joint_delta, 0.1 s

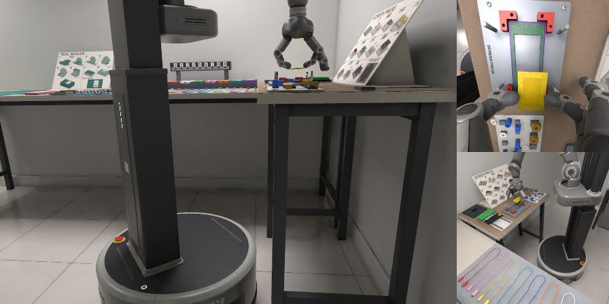R joints 18 27 0 128 -10 28 17, 461 -137 917, 2 -3 -100, 77 -64 3, 43, tips 0 -36 159, 30 96 175, 0 30 160, -30 97 175. Torso joints 816. Base. Camera -380 -998 909, 51 82 -26, 85 -53 -2

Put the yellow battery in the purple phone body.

R445521503479505499545485t500504499i500499501m500495498r500499501 B500500500
